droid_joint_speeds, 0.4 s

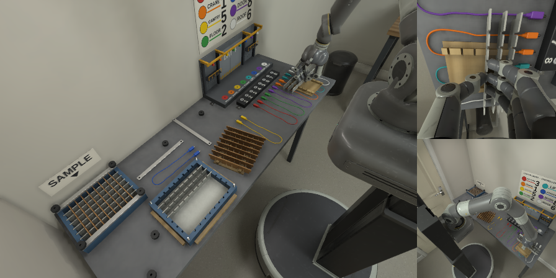R joints 61 57 5 95 0 26 -66, 408 -478 846, 15 -2 -99, 98 -10 15, 0, tips 0 -11 175, 30 10 178, 0 10 177, -30 10 178. Torso joints 884. Base. Camera 165 565 1556, 43 -47 -77, -79 -61 -7

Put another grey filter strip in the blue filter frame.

[0.00, -0.18, 0.00, 0.07, -0.03, 0.13, -0.01, 1.00, 0.000, 0.000, 0.000, 0.000, 0.000, 0.000, 0.000, 0.000, 0.000, 0.000, 0.000, 0.000, 0.000, 0.000, 0.000, 0.000]
